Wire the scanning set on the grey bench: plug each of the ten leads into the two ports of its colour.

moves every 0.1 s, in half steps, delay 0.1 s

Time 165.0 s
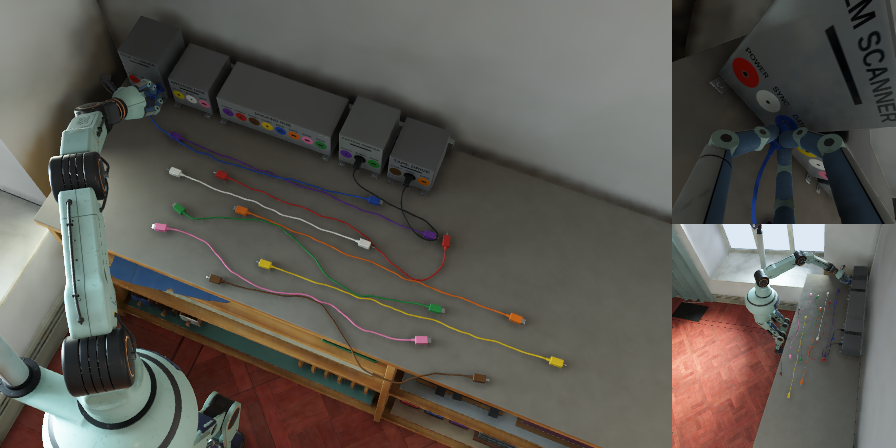C564 R375910545539556573590459483006t500485645i502502640m487508645e368825431

R506502513t498526483
R507502515t498526483m527472471
R507502515t498526483
R508502516t498525483m527472471
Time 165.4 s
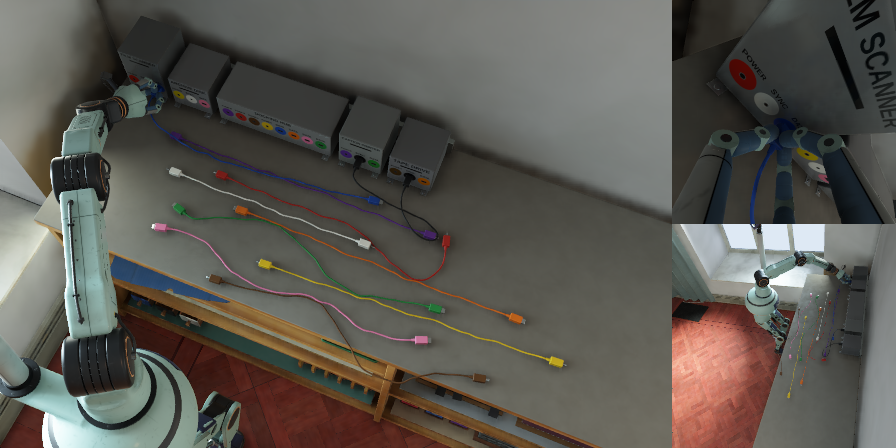C564 R375910547539556573590459483006t500485644i502502641m487508645e369826431

R508502519t498525483i499498499
R508500519t500524485i482489482m531482475
hold
hold
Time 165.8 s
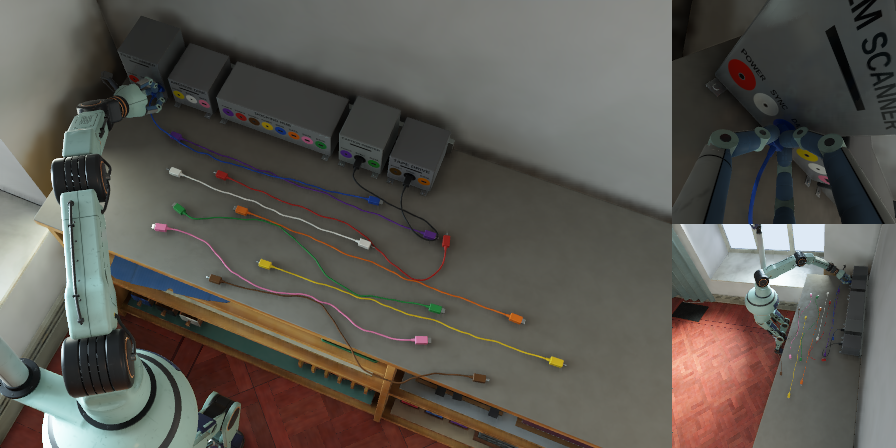C564 R376910547539556573590459484006t500486644i502501640m487509644e369827431

Ri484490485
hold
R507500518
R505500519i486491488
R508500516
R511500514
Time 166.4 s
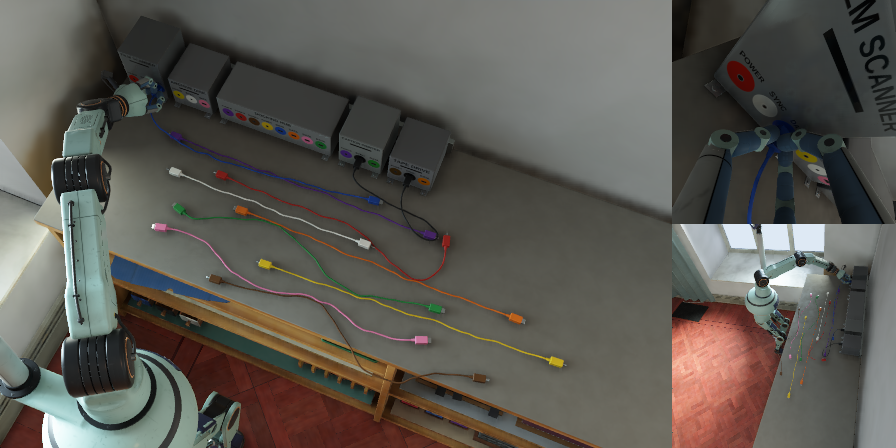C564 R376910547539556573590459483005t500486643i499500636m487510644e369828432

R511504514
R511506514
R508506516
R504506517
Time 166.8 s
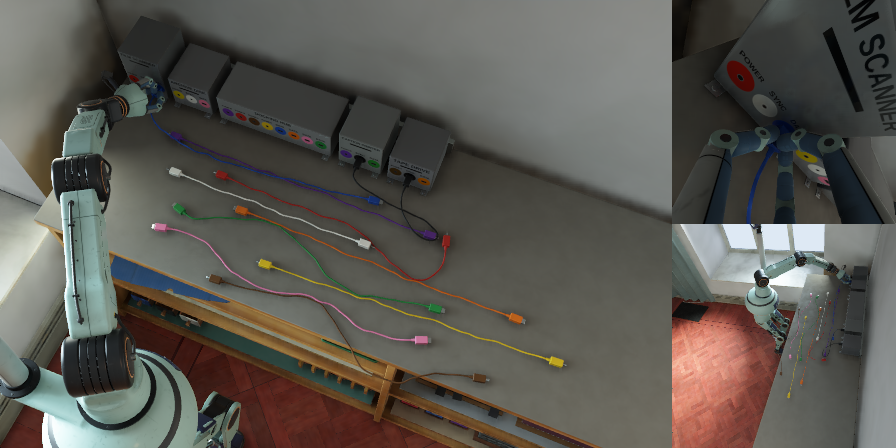C564 R376910547539556573590459483005t500486643i499500636m487509644e369827432

R505504516
R508504516
hold
hold
R504502507t500512494i493496495m517489490
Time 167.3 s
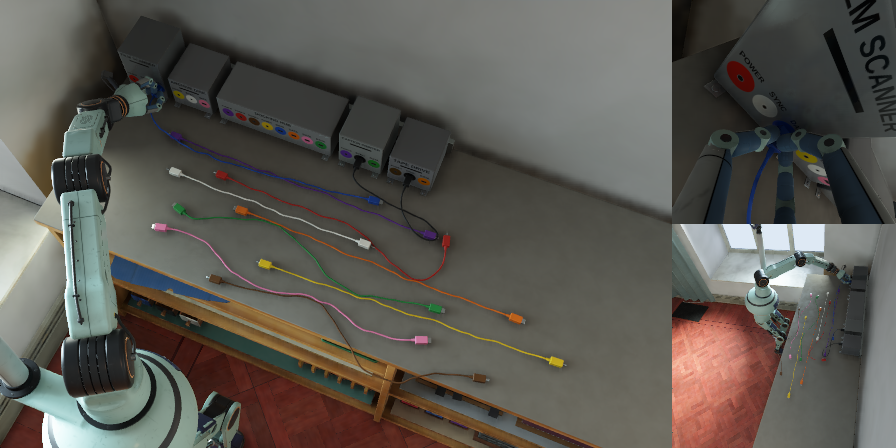C564 R376910547539556573590459483005t500486643i499500636m487510644e369828432

R500500500t500501500i499500500m501500500
R500500500t500499500i501501500m499500500
R500498500
R499490496
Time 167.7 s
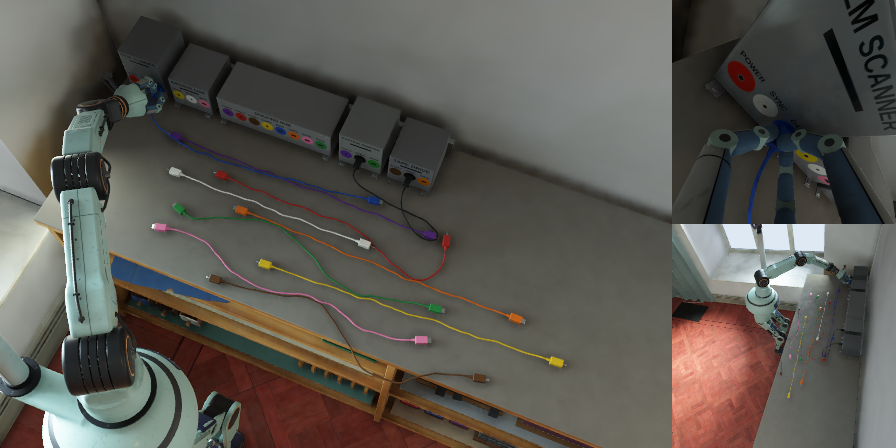C564 R375910547539556573590459483008t500484644i500501636m486511645e369826431

R495478488
R490458472500502500500
R490446454498504501500t500496500i508505503m497501500
R519452438498510501500t500494502i514507507m495502501
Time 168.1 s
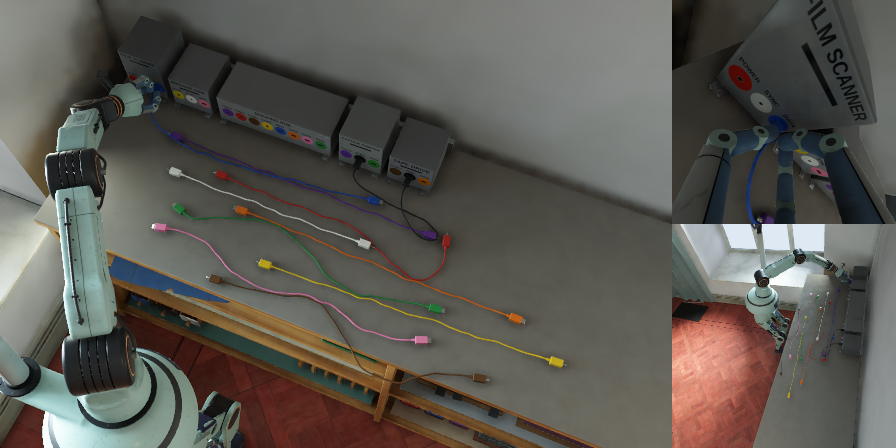C564 R374903543540555573590459482007t500484644i501501637m486510645e368820430

R554466433498514501500t500494502i515508507m494502501
R581484438497518503500t500496502i512506506m496501501
R595496445497520503500t500497501i508504504m497500501
R600504449497520503500i505503502m498500501
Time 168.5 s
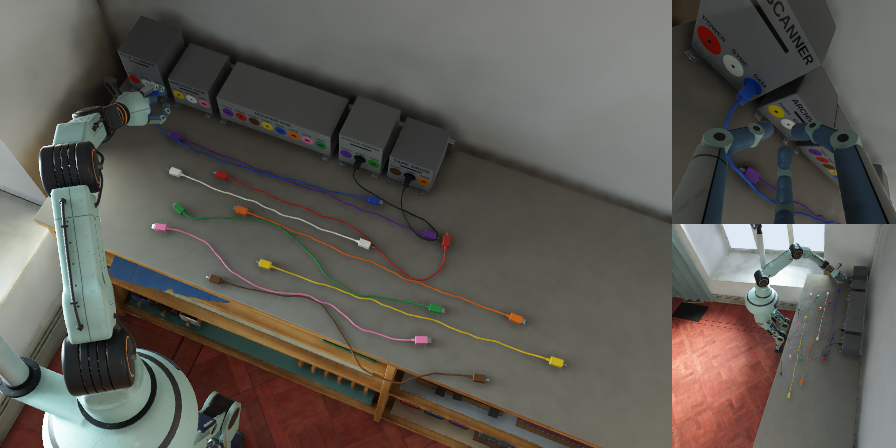C564 R386897529546557568588461474028t500477646i517510645m480512646e372805424

R602504450497520503500
R600502452497520503500
R597502451497520503500
R599504450498520501500i501500500
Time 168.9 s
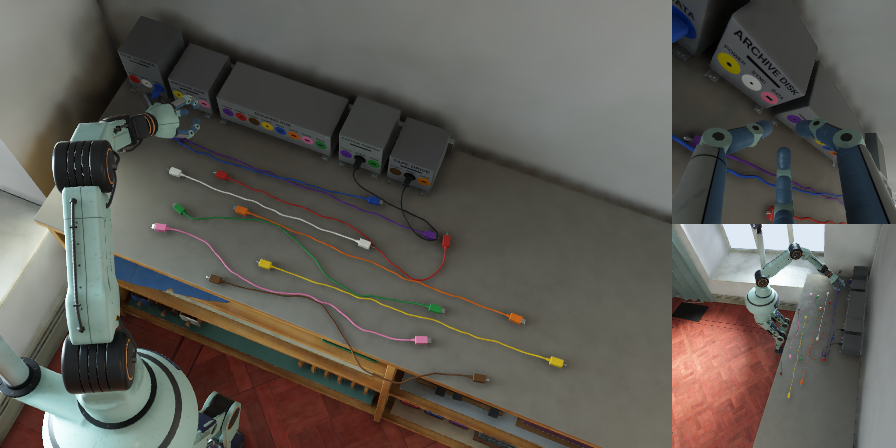C564 R408898518554559560584462462032t500476646i520512646m479512647e381798422

R600502452498520501500
R600502452497520503500
R596502453497518503500
R599504450498518501500
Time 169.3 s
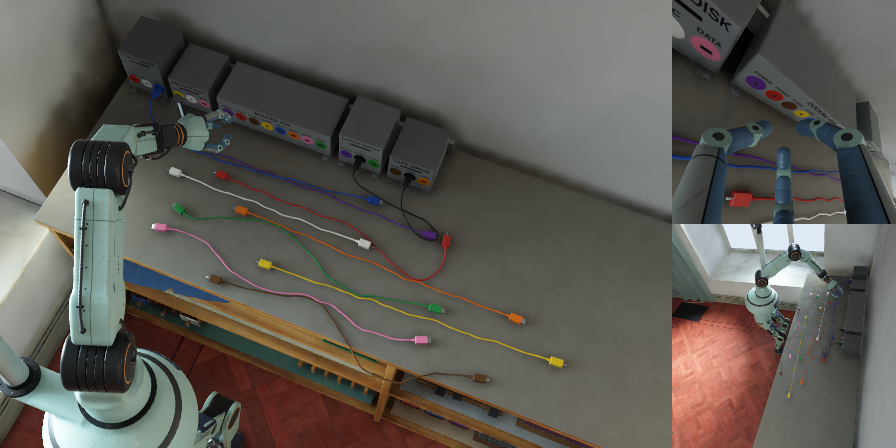C564 R430898508561561551579463451033t500476646i521512646m479512647e390795420

R598502453498520501500
R597502454497520503500
R596502453497518503500
R597502451498518501500
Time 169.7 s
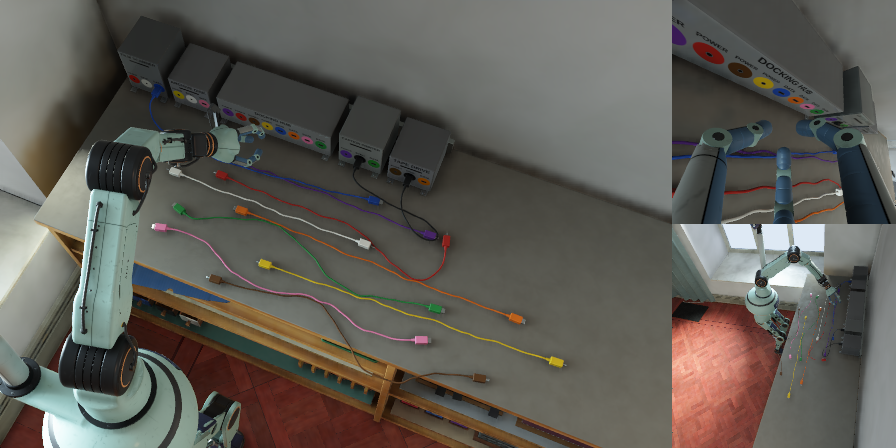C564 R451899497566563542572463441033t500476646i521512646m479512647e400793417

R599502450498520501500
R600502452497520503500
R600502452497520503500
R600502452498520501500
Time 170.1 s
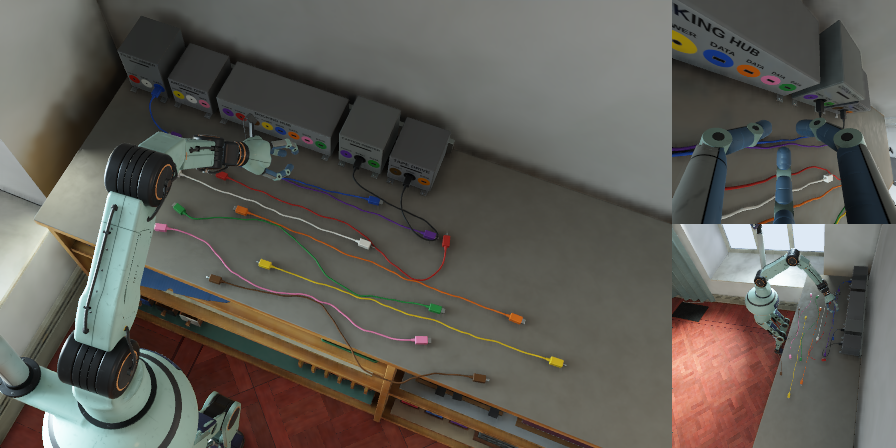C564 R472900486570564531564463432033t500476646i521512646m479512647e410792414

R597502451498518501500
R599502450498518501500
R597504454498518501500
R597514457498518501500
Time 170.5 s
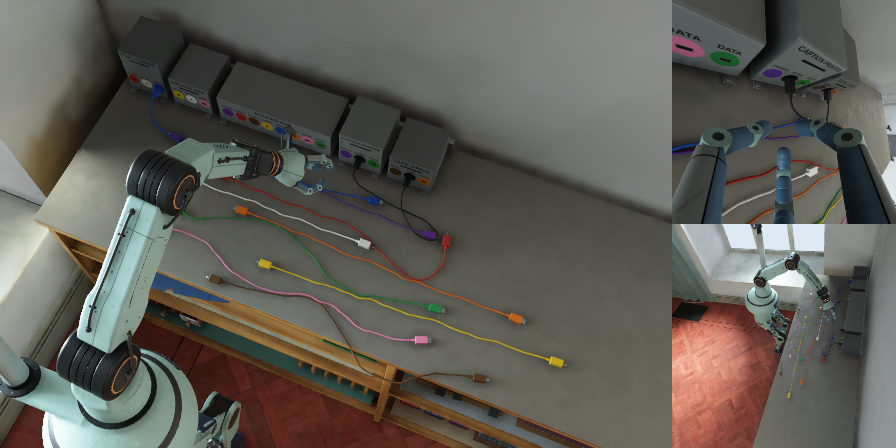C564 R494900475573566520554463424033t500476646i521512646m479512647e420794412

R593524462498518501500
R577538473498514501500
R558548486498510501500
R532540497
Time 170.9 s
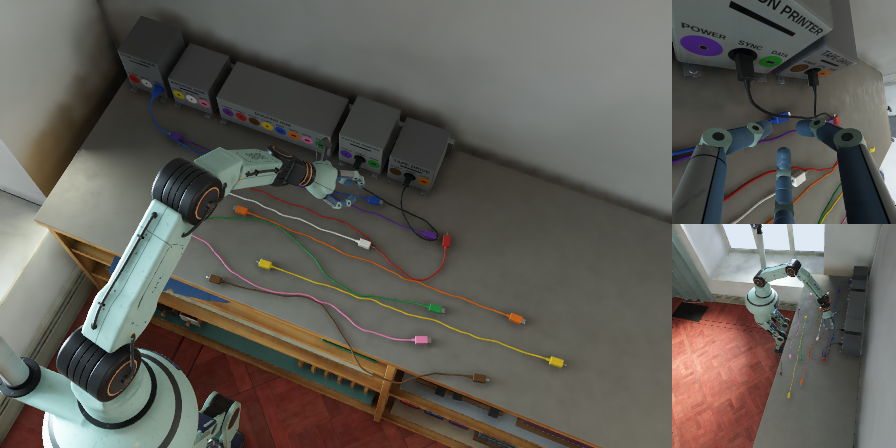C564 R512907468573567511546463419033t500476646i521512646m479512647e430802411

R514526501
R506512501
hold
hold
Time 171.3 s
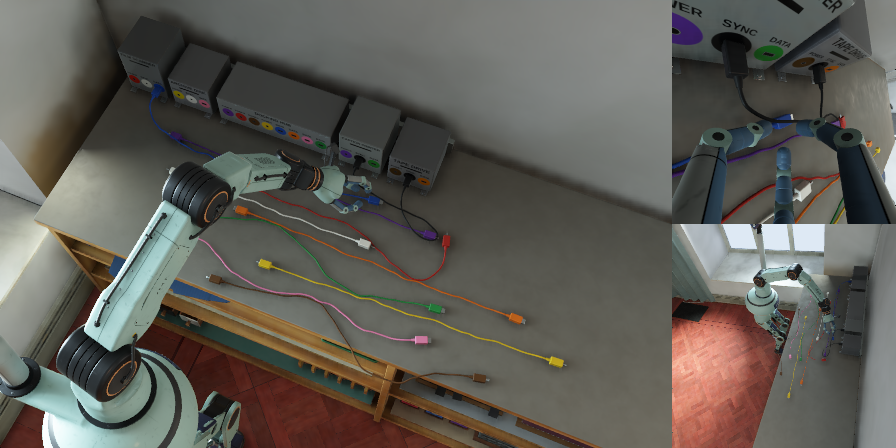C564 R516912468573567510545463418033t500476646i521512646m479512647e434808412

hold
R517502502
R535506502
R538514502
R531522503500500497500
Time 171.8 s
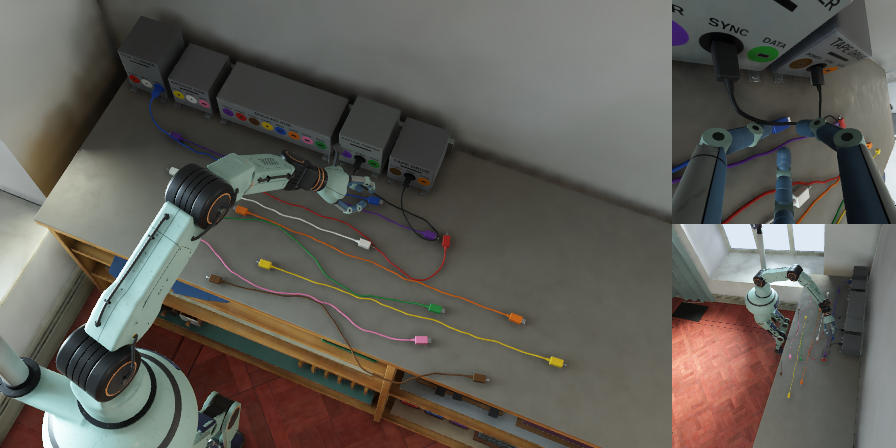C564 R519913468573567510545463418033t500476646i521512646m479512647e435810412

R520524502
R511524501
R506518501
R500514500
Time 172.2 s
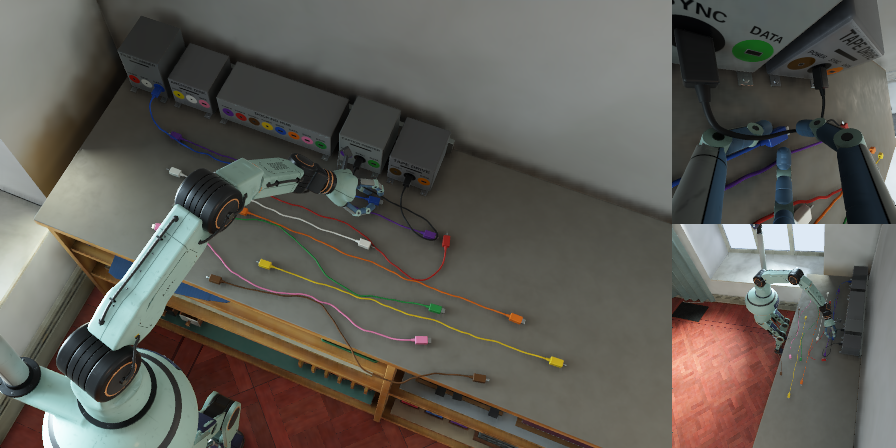C564 R524917468574566510544463418033t500476646i521512646m479512647e438816413

R500506500
hold
Rt500498501
Rt500504501i496498501m505497500
Rt500510501i490495501m510494500
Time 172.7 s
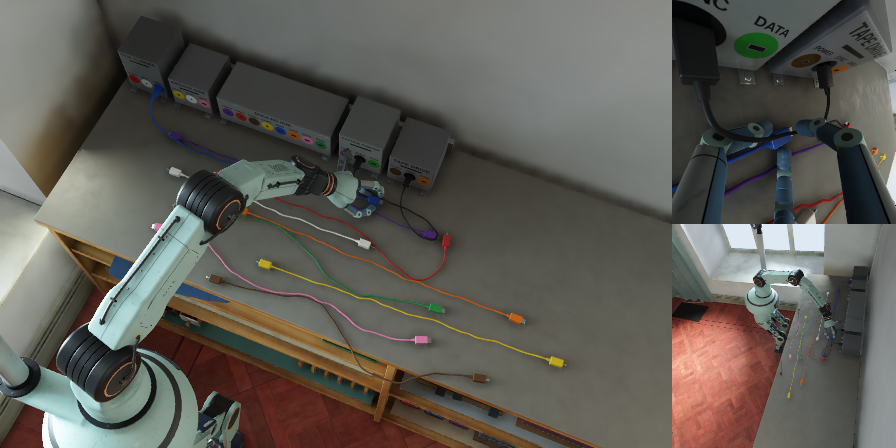C564 R524919468574566510544463418032t500477646i521512646m479512647e439817413

Rt500511500i490494500
Rt500508497i490494495m510493495
Rt500517491i481489488m521486487
Rt500514493i487492492m517487490
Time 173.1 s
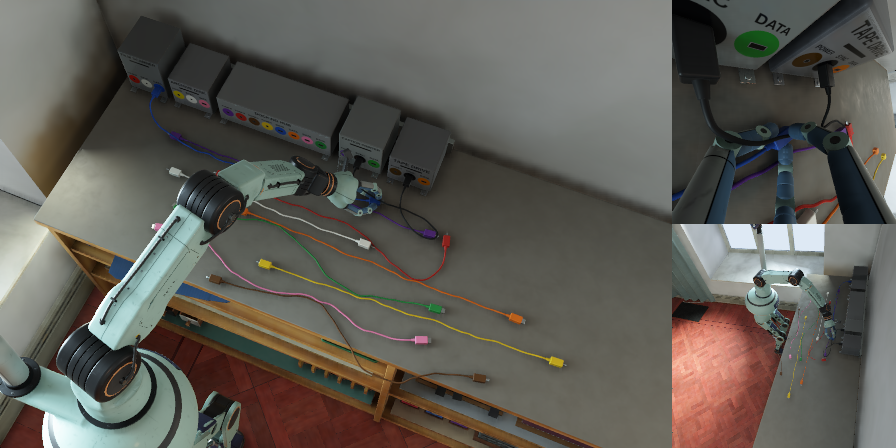C564 R524919468574566510544463418016t500484647i511507646m486511648e439817413

Rt500512495i493496497m514487492
Rt500514494i493496496m516485490
Rt500515492i491495494m518484487
Rt500515492
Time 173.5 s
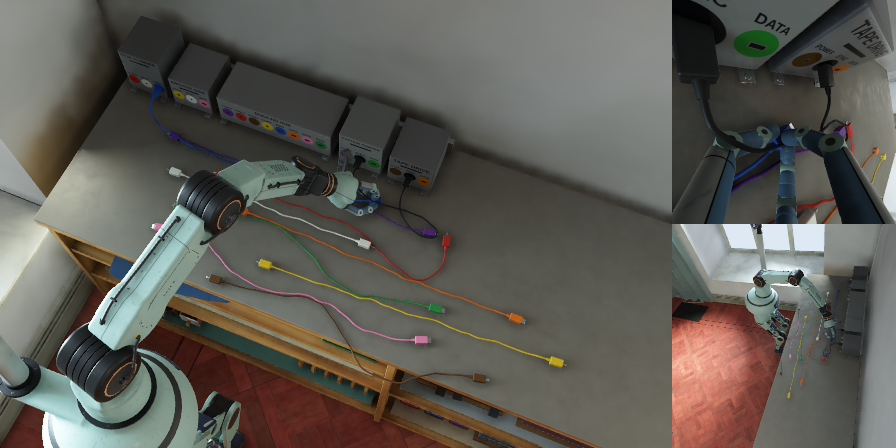C564 R524919468574566510544462418008t500486647i504503642m489512647e439817413

Rt500514493i492495495m516485489
Rt500515492i491494494m518484487
R500492500t500520489i485491489m524480481
R498482501t500521488i484491488m525480480
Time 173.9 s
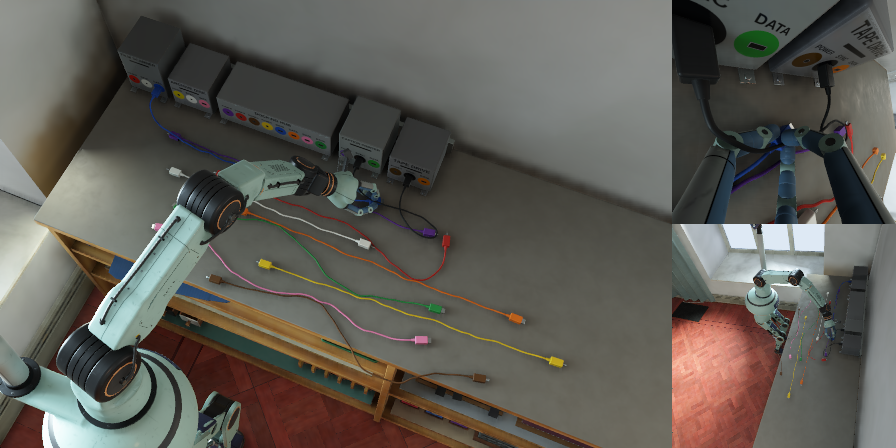C564 R524919468574566510544462418008t500486646i504503642m489512647e439817413

R498466501500496500500m526480480
R494454502500490500500t500522487i485491488m526479479
R481444505502480499500t500523486i483490486m528478477
R463444512502470499500t500526484i480488483m531477473
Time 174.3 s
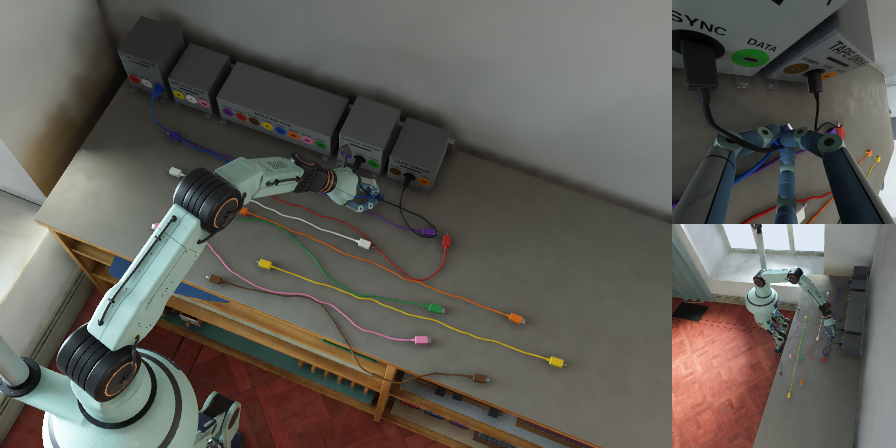C564 R524913469574566512547462420006t500487646i503502641m489512647e438812412

R447456517502466499500t500528481i478487480m533475469
R435472522502466499500m534475469
R429484524502464499500
R428492526502464499500
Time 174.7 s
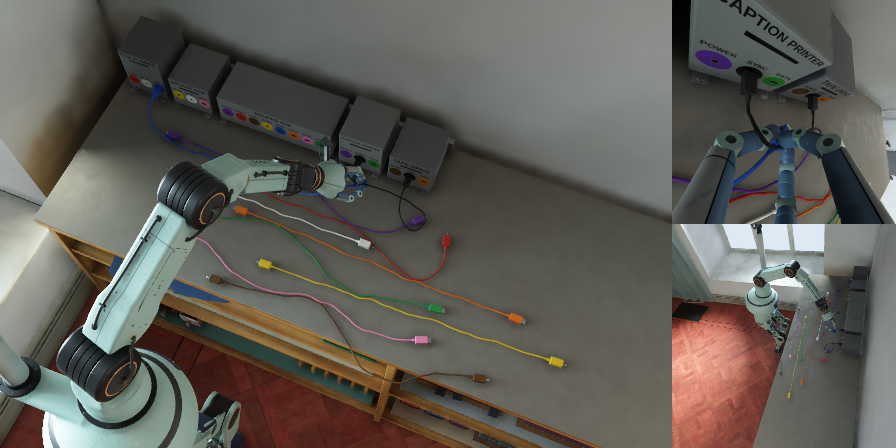C564 R513903473570565530564462433005t500487646i502500640m489512647e433799408

R426496527502464499500
R428498528502464499500
R432498527502464499500
R428496528502462499500
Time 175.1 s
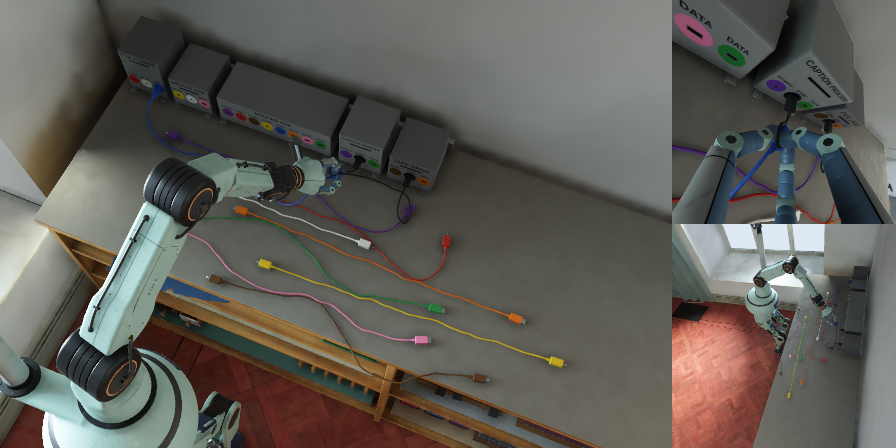C564 R498902479561563548578462451005t500487646i502500640m488512647e428794406

R419494530502460499500
R413490530502460499500t500526483i475484475m533471468
R407488532503460497500i471481471m530465469
R408488529504460499500t500517488i473482473m517469478
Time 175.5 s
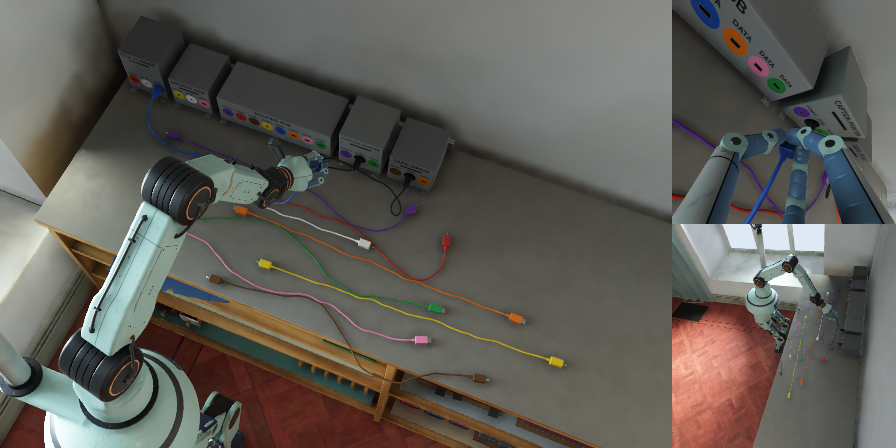C564 R485903486547562563588461473003t500498641i505505645m505518640e426792406

R417490532503460497500i475480474m521466473
R426496530503462497500t500494506i502498503m493486503
R437506536502462499500t500494506i501499503m493487504
R443516541502464499500t500498504i498499501
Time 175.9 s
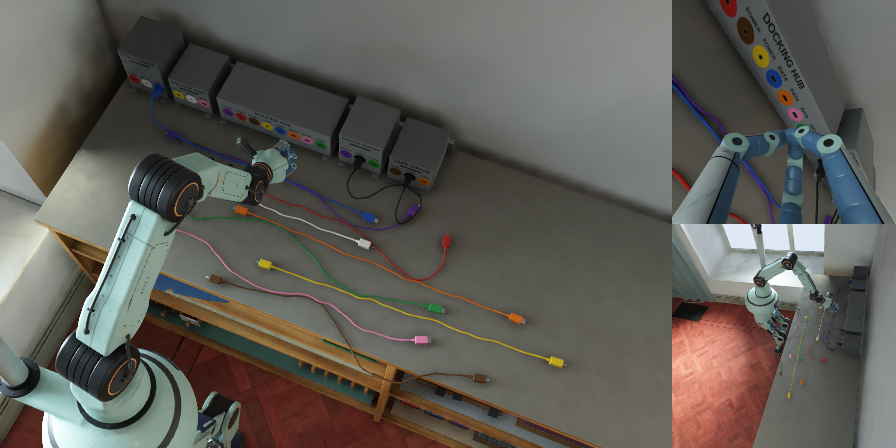C564 R466901492529560575591460497001t500495643i506503645m503514644e423790407

R463526546502472499500t500503501
R485530541502484499500t500510495i485493491m513491491
R498520523t500505497i490496495m508494495
R501506504500498500500i492496496m506495496
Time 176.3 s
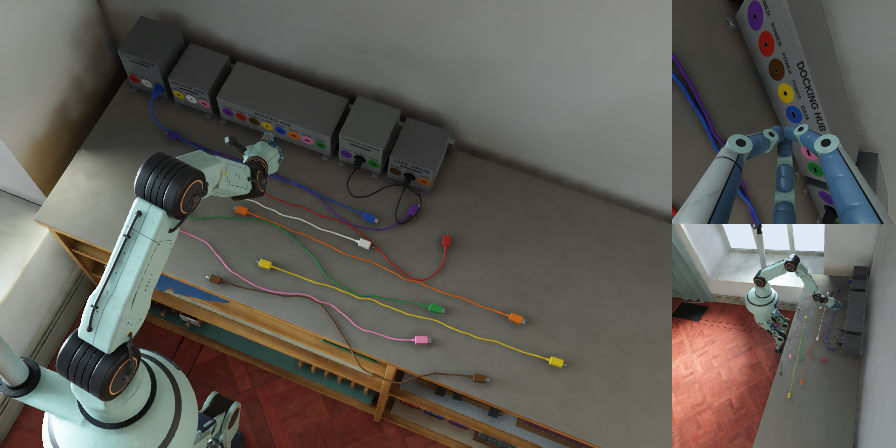C564 R457906502514559579590459515000t500493647i507503648m495504648e424796411

Rt500504498
hold
Rt500504498
R498498494t500502498i494498497m503497497
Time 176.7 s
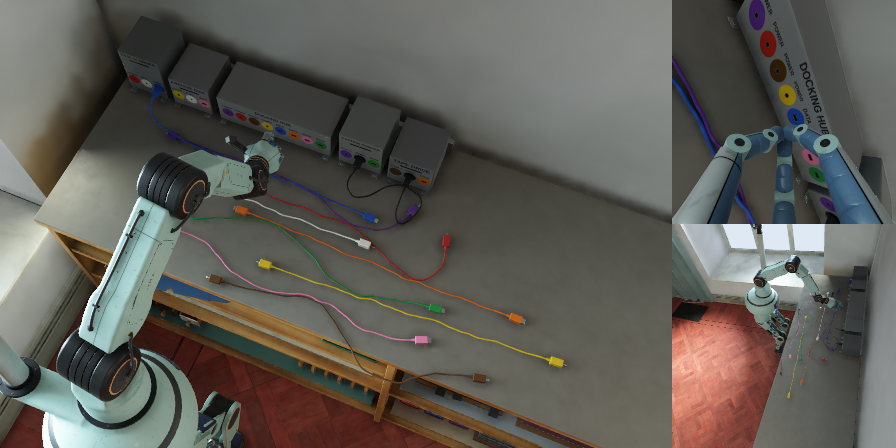C564 R457906502513559579590459516000t500492647i507503648m495504648e424797411

R493494485t500494499i503503498m495501498
R493486475500506500500t500486500i512508499m486507499
R495478463500518500500t500485501i514509500m485508500
R503478459500526503500t500489500
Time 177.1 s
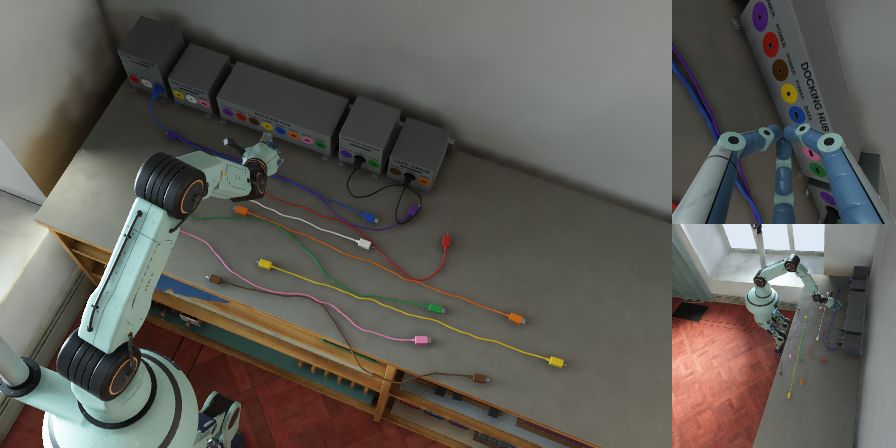C564 R456905499515559579590459514009t500486646i510505646m490505646e423794410

R510486461500534503500t500496500
R516494466498536501500
R519498469498538501500
R522496469500538503500
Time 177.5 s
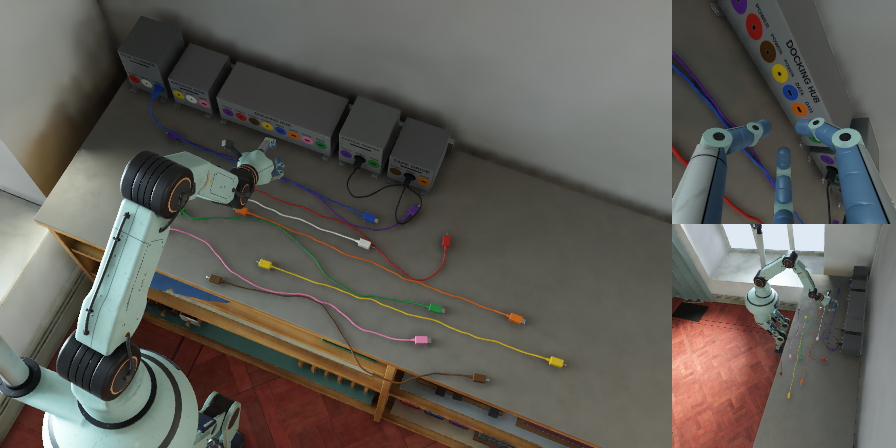C564 R459902490532560574591460493033t500476647i521512647m479512647e419788407

R522496469500538503500
R526498471497538503500
R528498474498536501500
R528496474500536503500
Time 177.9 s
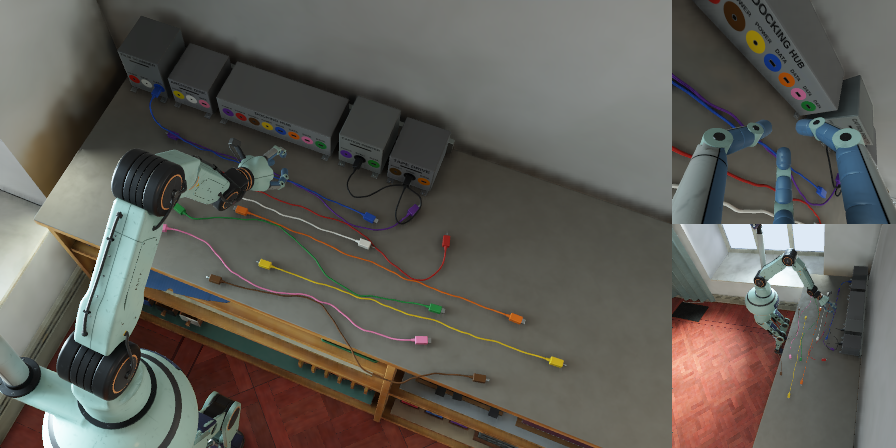C564 R464901483550561562587462468033t500476647i521512647m479512647e416786407

R529496476500538503500
R531496477498538501500
R532498479498538501500
R533496481500538503500
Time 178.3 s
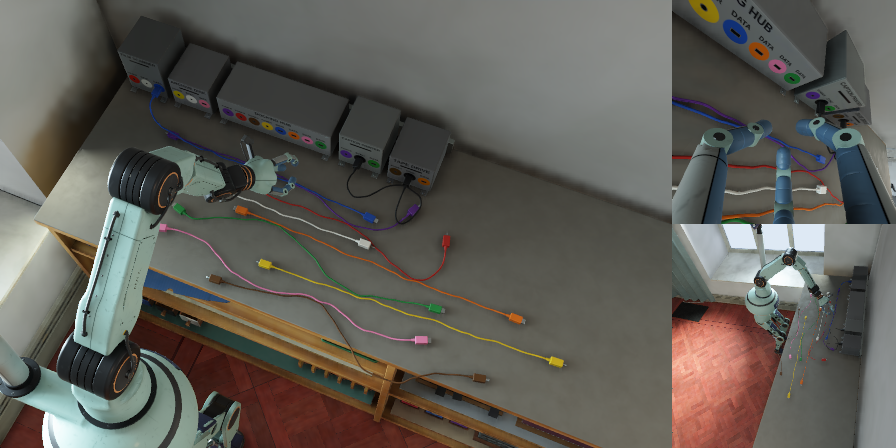C564 R471900478563562546576463446033t500476647i521512647m479512647e414787408

R533496481500538503500
R533496481498538501500
R534498482498538501500
R537498482498538501500
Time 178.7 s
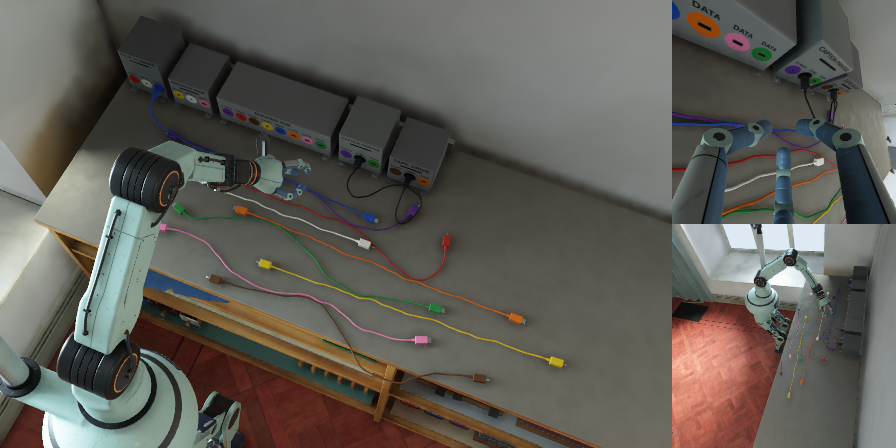C564 R479899473572564526558463428033t500476647i521512647m479512647e414789410

R537496482500538503500
R537496485500538503500
R538496490498538501500
R541498493498538501500
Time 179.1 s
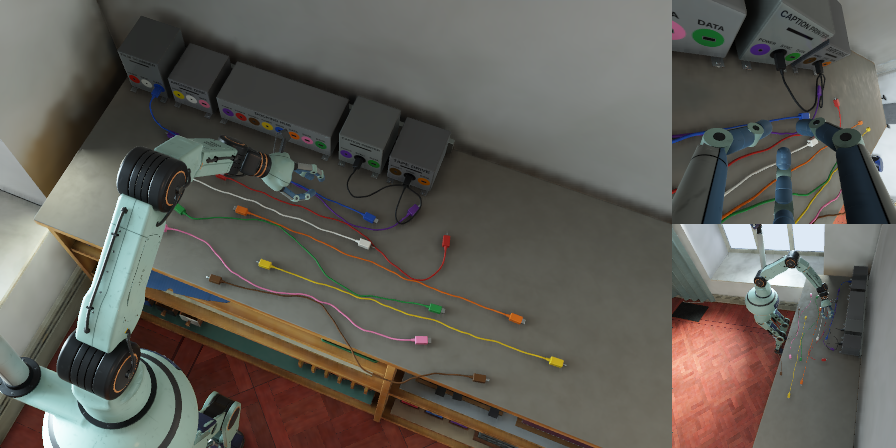C564 R487899469576565505537464414033t500476647i521512647m479512647e416793413

R542496494498536501500
R543498496498536501500
R543500499501536502500
R544508497501536502500
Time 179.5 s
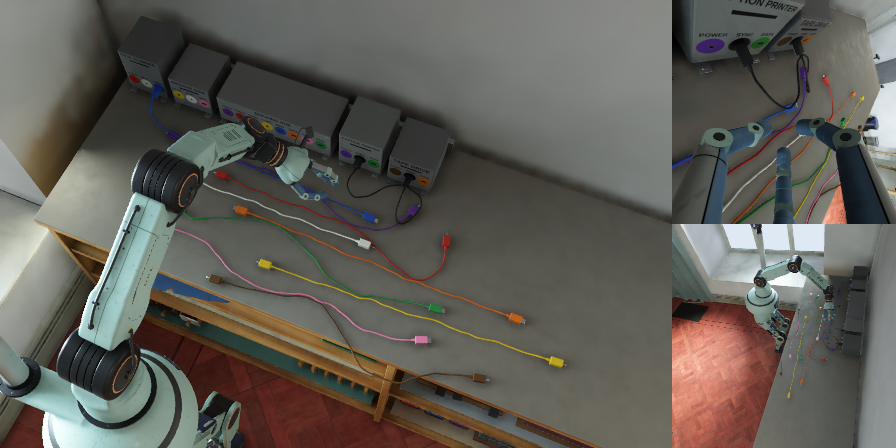C564 R495898467573566483512463408033t500476647i521512647m479512647e421802416

R548516492498532501500
R538520490498522501500
R528518490
R515512493
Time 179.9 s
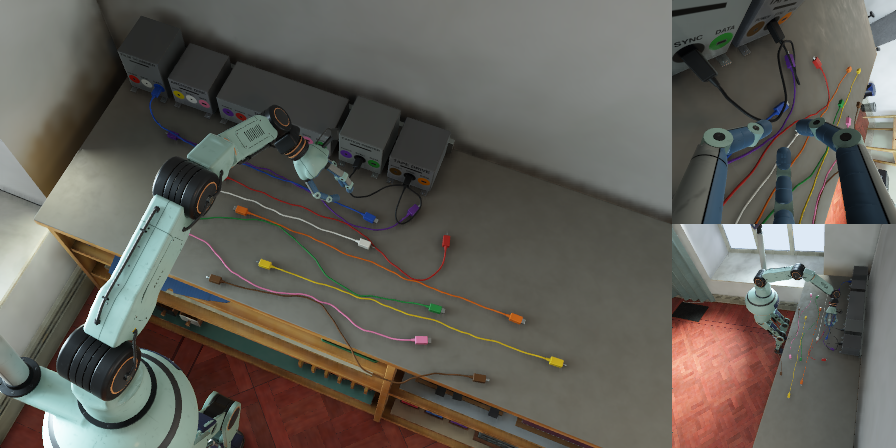C564 R504901465566567467492463408033t500476647i521512647m479512647e427815420

hold
hold
hold
R514502483500502500500
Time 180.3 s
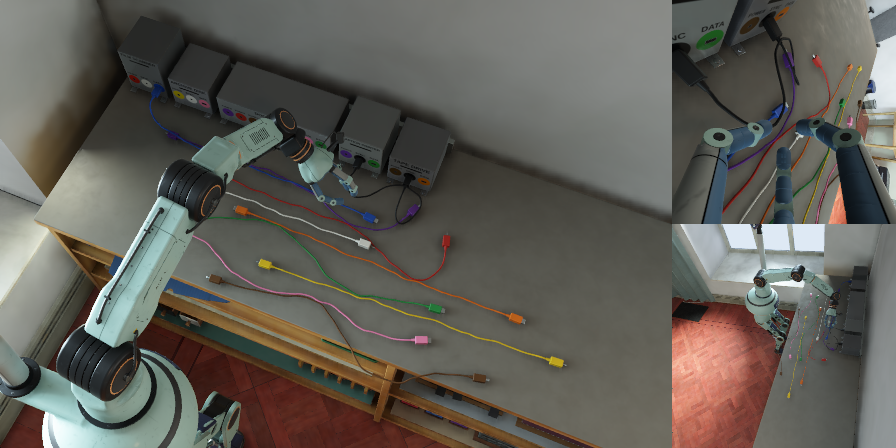C564 R506903464566567466491463408033t500476647i521512647m479512647e428817420

R531504465
R539506453500502497500
R540512454500504497500
R536530468
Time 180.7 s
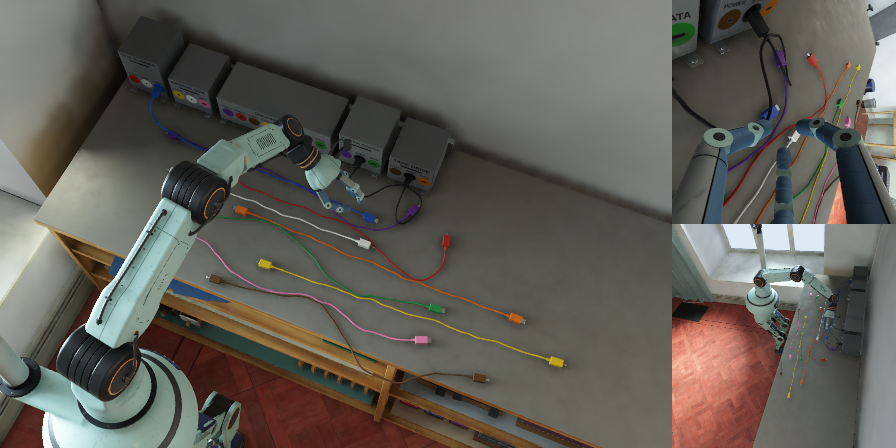C564 R512904458566567466489463408033t500476647i521512647m479512647e431815417

R530548489500504500500
R525550503
R520544512
R513534515
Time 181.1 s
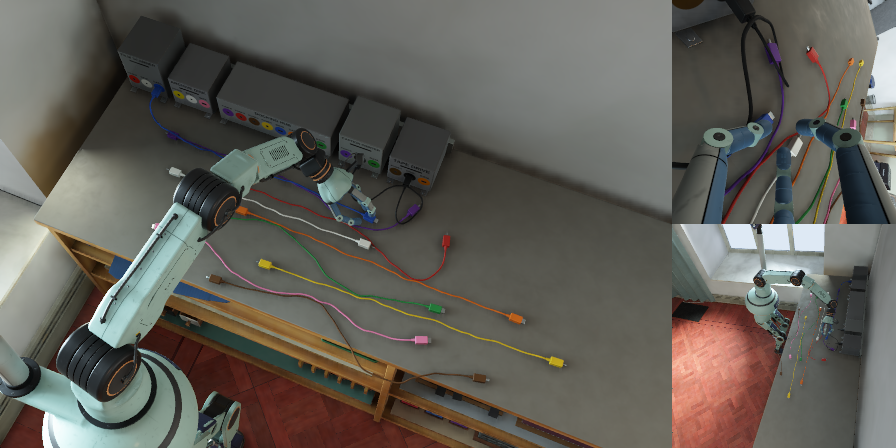C564 R518912454565567463487463408033t500476647i521512647m479512647e436823417

R507530512
R504522507
R501516502
hold
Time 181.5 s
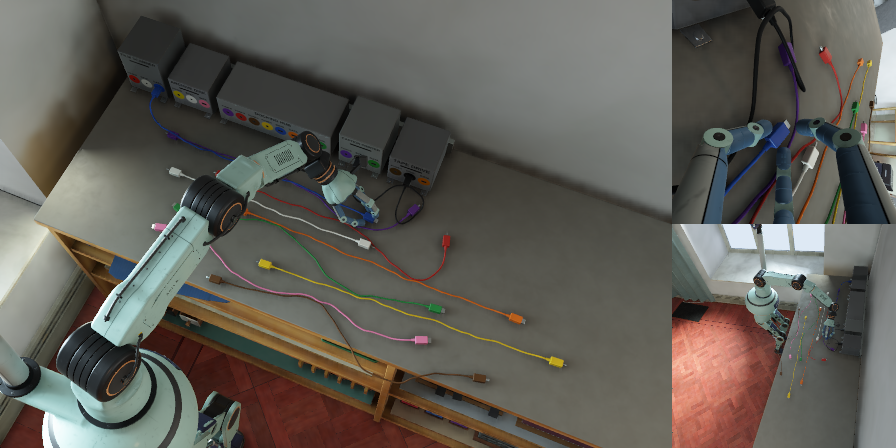C564 R520918456565567463487463408033t500476647i521512647m479512647e437832418

R500506500
Rt500498501
Rt500505501i494497500m505496500
Rt500506499i493496497m506495498
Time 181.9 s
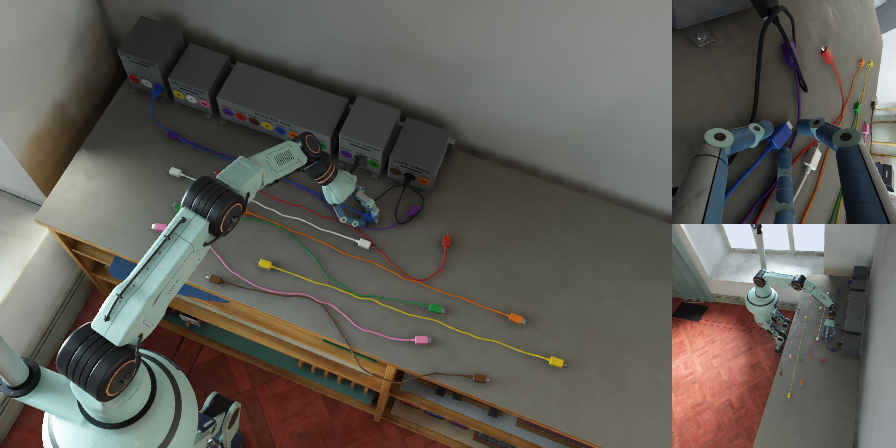C564 R520919457565566464487463408031t500478646i521512647m480513647e437832418

Rt500516493i478488488m520487489
Rt500524485i468482477m531482477
Rt500520489i478488485m524485483
Rt500514493i492495496m517487489
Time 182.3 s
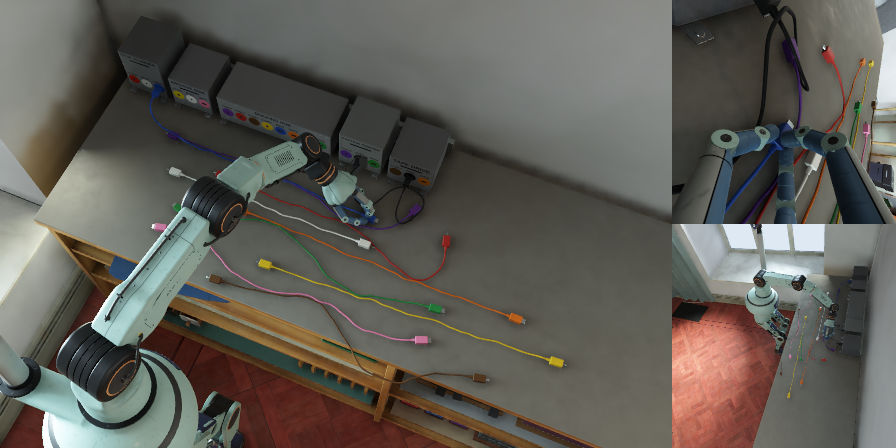C564 R521919456565566464487463408007t500485644i503502638m488510644e437832418

Rt500516491i491495495m521485485
hold
Rt500518490i490494493m523484483
R500500500t500522487i485492489m528481478
R497494497t500524485i483490487m530480475
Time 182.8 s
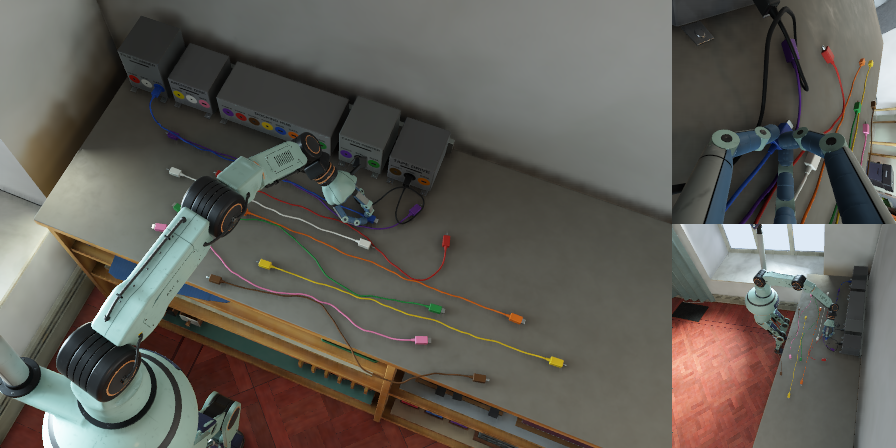C564 R520919456565566464487463408006t500485644i502501638m487510645e437832418

R498484494t500519489i488493492m525483481
R494466489500494500500t500517491i491495495m522485485
R487452485499486498500
R476444489500476497500
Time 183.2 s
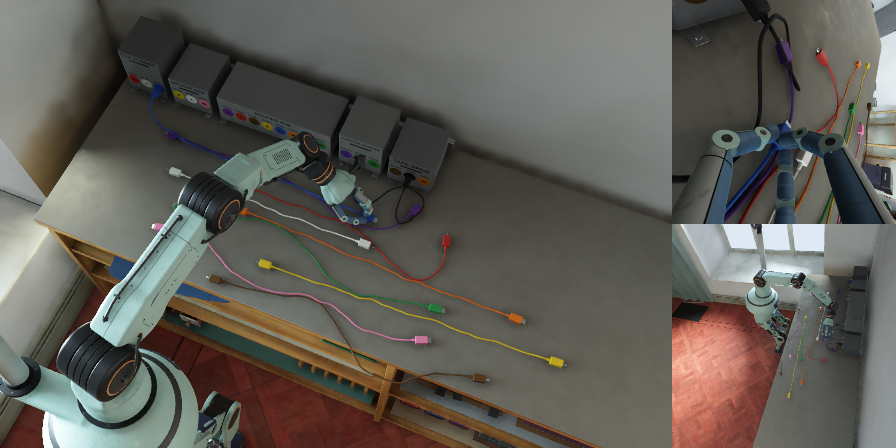C564 R519914455567566466490463408006t500486645i502501638m487510645e437827418

R465448498502468499500i490494494
R453458512500462500500t500519490i489493492m524483482
R447472523499462498500
R444486530500464497500t500518490i490494493m523484483
